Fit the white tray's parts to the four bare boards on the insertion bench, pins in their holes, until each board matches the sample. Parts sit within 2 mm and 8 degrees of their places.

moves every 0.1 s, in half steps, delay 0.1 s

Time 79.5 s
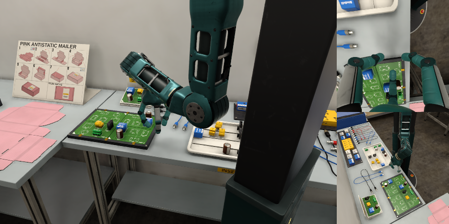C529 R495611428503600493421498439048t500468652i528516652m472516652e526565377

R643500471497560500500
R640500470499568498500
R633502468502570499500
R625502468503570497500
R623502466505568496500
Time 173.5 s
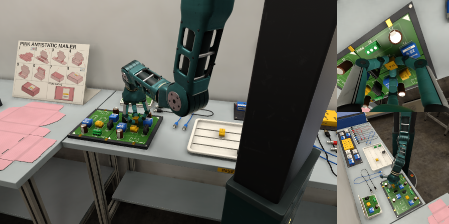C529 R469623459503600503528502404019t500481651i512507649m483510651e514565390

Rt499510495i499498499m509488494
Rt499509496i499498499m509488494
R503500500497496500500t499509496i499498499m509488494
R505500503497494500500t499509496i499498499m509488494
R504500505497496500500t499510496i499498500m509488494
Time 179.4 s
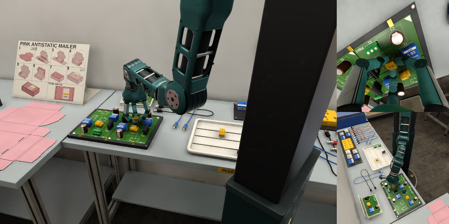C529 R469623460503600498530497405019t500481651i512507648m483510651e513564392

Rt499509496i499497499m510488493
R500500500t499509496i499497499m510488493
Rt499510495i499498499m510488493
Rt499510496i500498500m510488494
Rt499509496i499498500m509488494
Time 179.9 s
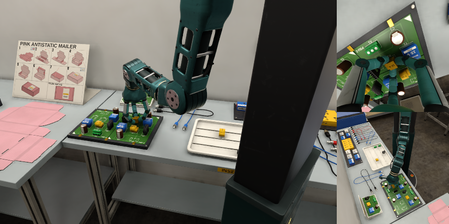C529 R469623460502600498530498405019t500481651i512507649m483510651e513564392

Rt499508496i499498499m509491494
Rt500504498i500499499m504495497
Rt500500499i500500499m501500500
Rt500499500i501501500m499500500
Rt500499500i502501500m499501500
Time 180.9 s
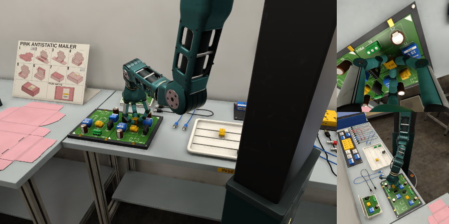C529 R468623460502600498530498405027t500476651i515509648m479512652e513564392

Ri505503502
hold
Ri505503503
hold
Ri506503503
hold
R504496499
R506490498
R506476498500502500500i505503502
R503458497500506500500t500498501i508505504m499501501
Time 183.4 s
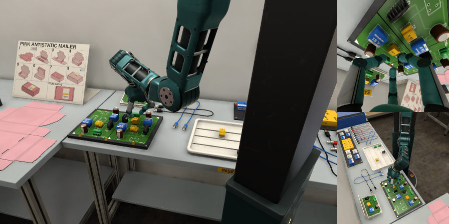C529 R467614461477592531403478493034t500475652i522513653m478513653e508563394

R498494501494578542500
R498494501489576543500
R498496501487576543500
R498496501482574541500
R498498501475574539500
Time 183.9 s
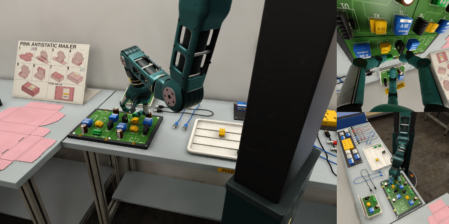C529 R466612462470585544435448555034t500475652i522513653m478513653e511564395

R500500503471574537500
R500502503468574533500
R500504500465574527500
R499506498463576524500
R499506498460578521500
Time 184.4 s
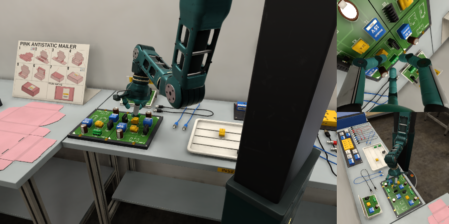C529 R466613462475589538507462592034t500475652i522513653m478513653e513563398

R500504500460578518500
R500502500462580514500
R500500500464582510500
R499500498464584507500
R499500498467584504500
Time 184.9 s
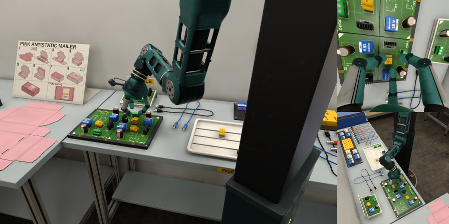C529 R466614462486597521572495570034t500475652i522513653m478513653e513562401

R500502497470584502500
R500502497473584499500
R499502498477584498500
R499502498482580497500
R500504497486566496500
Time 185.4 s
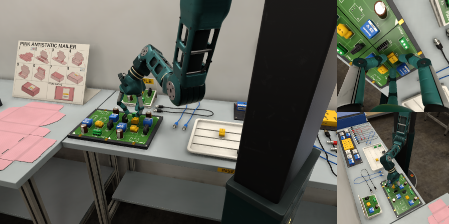C529 R466614461496600506599503510034t500475652i522513653m478513653e513563400

R499504498490548495500
R500506500495528497500
R500510500
R502510499500504500500
hold
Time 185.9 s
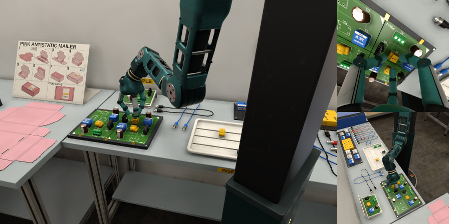C529 R466616460500600500598500478034t500475652i522513653m478513653e513563398

R500502500
hold
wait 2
R500504500
R500510500
R500522500499498498500
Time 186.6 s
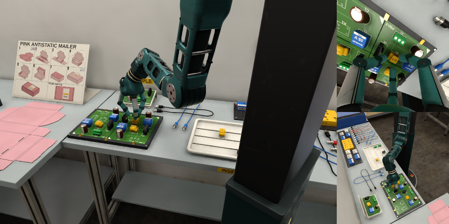C529 R466617461499600500598501478034t500475652i522513653m478513653e513563398

R500530500t500503500i497498500m503498500
R500524500t500505500i495497500m505497500
R500516500t500505500i495497500
Ri498499499m502499499
Rt500503498i495497497m505497497
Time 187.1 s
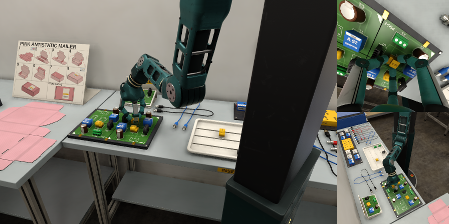C529 R466622461500600499598500479025t500480653i518510653m482511653e513563398

Rt500507496i489494494m511494494
Rt500511495i484491492m516491492
Rt500508496i487492493m513492493
Rt500506498i489494495m511494495
Rt500505498
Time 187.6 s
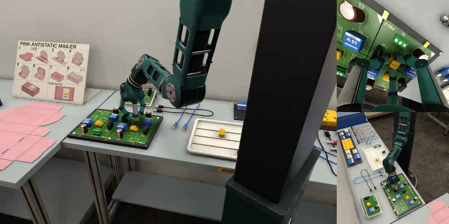C529 R466622461500600500598500479021t500482651i517510652m483510652e513563398

hold
hold
R500498500
R500494500
R503494497502502499500
R506496495503504497500
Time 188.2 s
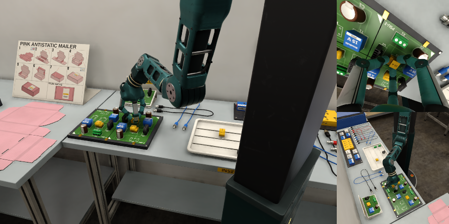C529 R466622461500600500598500479022t500482651i517510652m483510652e513563398

hold
hold
hold
R500504500503500500500
R502506499504500499500
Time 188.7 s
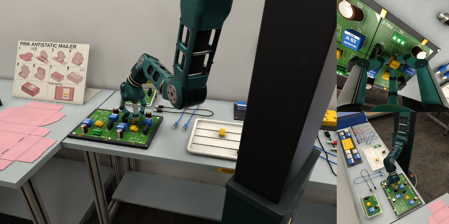C529 R467621460501600501597499477022t500482651i517510652m483510652e514563397

R500508497
R500506500
R500506500
hold
hold
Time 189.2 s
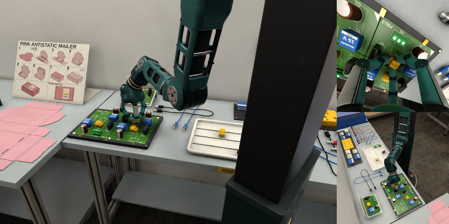C529 R467623460502600503597499477022t500482651i517510652m483510652e514564396

hold
Rt500503499i494497498m506497498
R500502500t500499500i499500500m501500500
Ri501500500m499500500
R500498500t500498500i501501500m499501500
R500488500t500498500i502501499m498501499
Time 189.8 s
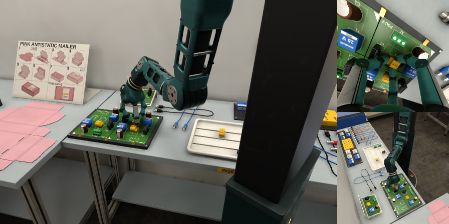C529 R467623460502600503597499477025t500480651i518511653m482511652e514564396

R500476500t500497500
R504454499500496500500t500498500
R509438495500490500500t500501500
R522448489504476502500t500500501i500500501m500500501
R537470482510460502500t500499501i500500501
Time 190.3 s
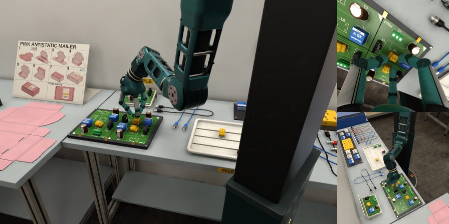C529 R468613459501600504598500482028t500478651i520511652m480511651e514564396

R553488473515444503500m500500501
R565496468521436503500
R572498465527432501500i501500500
R572498465530432498500
R570500465532434494500
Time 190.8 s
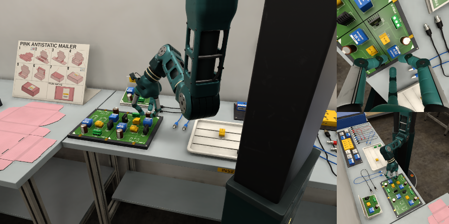C529 R485610452492597523592499539030t500477652i520512653m480512653e522566382

R568502466535436492500
R568502466538438486500
R570500465537440482500
R570500465535444476500
R570498465534446472500
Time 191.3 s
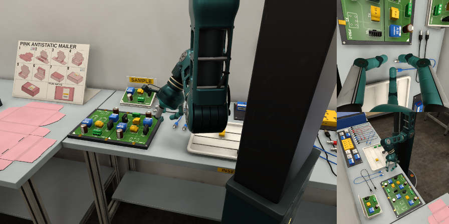C529 R501610444483588544561475575030t500477652i521512653m480512653e523565368

R568498466530450467500
R569498467526452462500
R569498470518456459500
R569500470511458457500
R568500472502460456500
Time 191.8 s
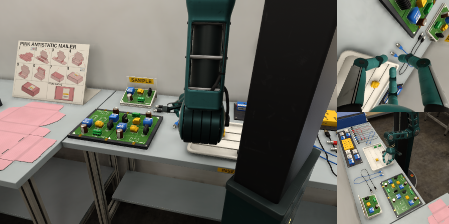C529 R518609436485582556514446583030t500477652i521512653m480512653e519562354

R569502470497460456500
R569502473491462458500
R569504473485464460500
R569502473480464464500
R570504475476464468500
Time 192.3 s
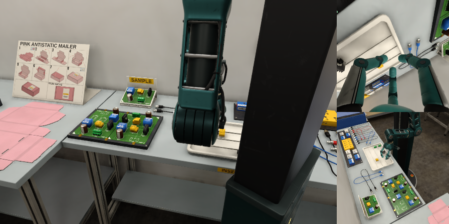C529 R537610427496589545463457582030t500477652i521512653m480512653e515561353

R571504476473464471500
R570504477469462476500
R571504476467460483500
R573502478468458487500
R573502475468458493500
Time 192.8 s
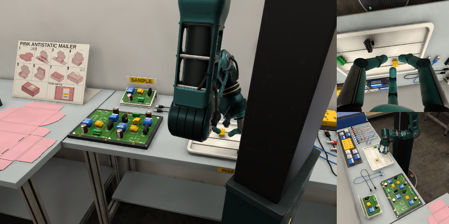C529 R552611420500597523434483573030t500477652i521512653m480512653e514563359

R573502475469456497500
R574502476472452501500
R573500475473450502500
R575500473477446504500
R575500473480444507500
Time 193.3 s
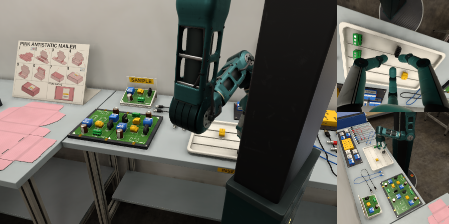C529 R572611412494600495407496537030t500477652i521512653m480512653e516565373

R573500472482442507500
R572500473485440507500
R569500473488442508500
R563500475491446505500
R547510481494456505500
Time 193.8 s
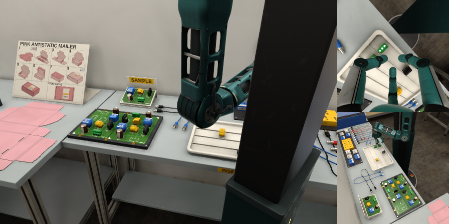C529 R589611405493598479401490489030t500477652i521512653m480512653e522566379

R531520487495470504500
R515524493498484501500
R505522496
R499514498
R500504500500500500500
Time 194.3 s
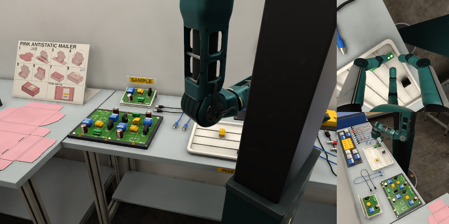C529 R594616403494597477404488475030t500477652i521512653m480512653e523566380

hold
hold
hold
R500508500
R499518498
R499534498
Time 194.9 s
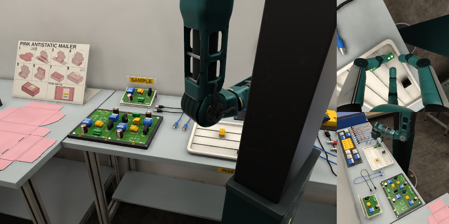C529 R594617403494597477404488474030t500477652i521512653m480512653e523566380

R500546500t500503500i497498500m503499500
R498542501t500505500i495497500m504497500
R498526501
Rt500505500i495497500m505497500
R500504500t500503499i496497498m505497498
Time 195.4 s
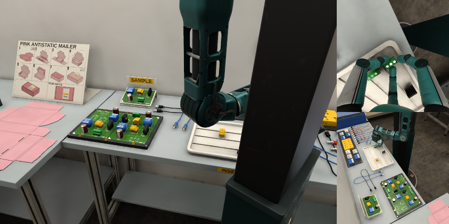C529 R594625403494597476404487475022t500481652i517510653m483510653e523566380

Rt500506497i492495495m508495495
Rt500507497i491495495m509495495
Rt500507497
Rt500507497i494497497
Rm509495496
